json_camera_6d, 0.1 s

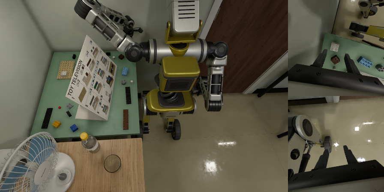R 425 -5 1367, -4 51 86, 97 -19 16, 48. L -107 -340 1172, -5 51 86, 12 86 -50, 56. Base. Camera 1677, 4 -51 -86
{"right": {"position": [0.425, -0.005, 1.367], "rotation": [-0.239, -0.839, 0.489, 0.970, -0.185, 0.157], "gripper": 0.048}, "left": {"position": [-0.107, -0.340, 1.172], "rotation": [0.992, -0.080, 0.103, 0.121, 0.855, -0.504], "gripper": 0.056}, "base": [0.000, 0.000, 0.000]}

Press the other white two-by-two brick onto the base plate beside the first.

{"right": {"position": [0.425, -0.005, 1.367], "rotation": [-0.239, -0.839, 0.488, 0.970, -0.185, 0.157], "gripper": 0.048}, "left": {"position": [-0.107, -0.335, 1.186], "rotation": [0.993, -0.076, 0.089, 0.110, 0.858, -0.502], "gripper": 0.056}, "base": [0.000, 0.000, 0.000]}
